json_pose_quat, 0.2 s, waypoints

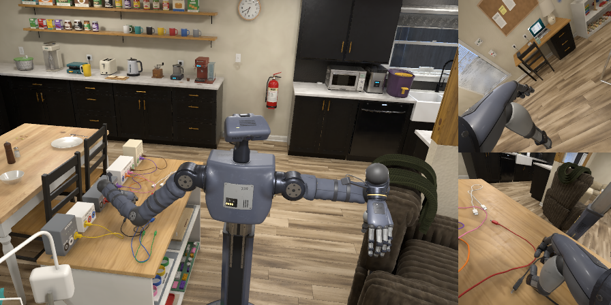R -227 -637 84, -35 -12 -93, -33 94 0, 7, tips 18 31 106, 18 63 108, 6 44 74, -10 40 66, -21 39 60. L 412 452 472, 0 0 -100, -100 0 0, 96, tips 15 12 123, 21 -106 124, 4 -106 125, -13 -107 122, -28 -104 102. Base. Camera 1386 77 1198, -90 -9 -42, -11 99 4
{"right": {"position": [-0.227, -0.637, 0.084], "rotation": [0.184, 0.167, -0.968, 0.030], "gripper": 0.007, "thumb": [0.018, 0.031, 0.106], "index": [0.018, 0.063, 0.108], "middle": [0.006, 0.044, 0.074], "ring": [-0.010, 0.040, 0.066], "little": [-0.021, 0.039, 0.060]}, "left": {"position": [0.412, 0.452, 0.472], "rotation": [0.001, 0.707, -0.707, -0.001], "gripper": 0.096, "thumb": [0.015, 0.012, 0.123], "index": [0.021, -0.106, 0.124], "middle": [0.004, -0.106, 0.125], "ring": [-0.013, -0.107, 0.122], "little": [-0.028, -0.104, 0.102]}, "base": [0.000, 0.000, 0.000]}

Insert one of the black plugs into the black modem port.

{"right": {"position": [-0.227, -0.638, 0.083], "rotation": [0.183, 0.167, -0.968, 0.030], "gripper": 0.008, "thumb": [0.017, 0.031, 0.106]}, "left": {"position": [0.410, 0.452, 0.472], "rotation": [0.000, 0.707, -0.707, 0.000]}, "base": [0.047, 0.000, 0.000]}
